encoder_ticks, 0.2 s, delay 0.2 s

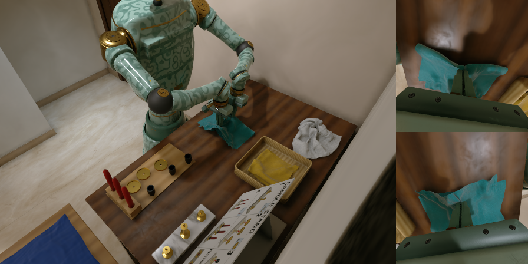R joints 82 12 -99 93 101 -93 22, 427 0 68, 0 1 -100, -100 1 0, 2. L joints 56 29 -66 104 95 -112 12, 434 93 69, 0 -13 -99, 100 1 0, 2. Torso joints 313. Base. Camera 943 -691 897, -48 50 -72, 74 67 -2
2978,2185,922,3103,3199,985,2303,2,2686,2377,1293,3236,3127,770,2189,2,313,0,0,2048

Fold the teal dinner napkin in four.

3008,2190,929,3124,3236,964,2319,0,2718,2385,1289,3258,3172,746,2222,0,313,0,0,2048
